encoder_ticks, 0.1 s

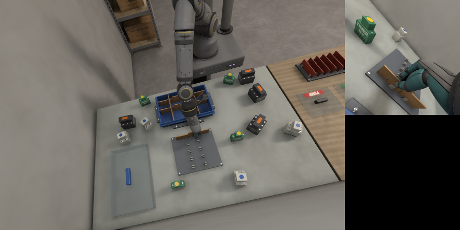R joints 40 31 14 112 65 11 -91, 500 -164 50, 0 0 -100, 100 -1 0, 0, tips 12 34 105, 18 45 106, 4 45 106. Torso joints 535. Base. Camera 781 -211 773, -48 -5 -87, 19 97 -17
2501,2404,2205,3323,2789,2172,1008,0,12,34,105,18,45,106,4,45,106,535,0,0,2048

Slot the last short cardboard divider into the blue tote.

2425,2348,2118,3322,2712,2227,1123,0,13,43,102,18,39,104,4,40,104,535,0,0,2048
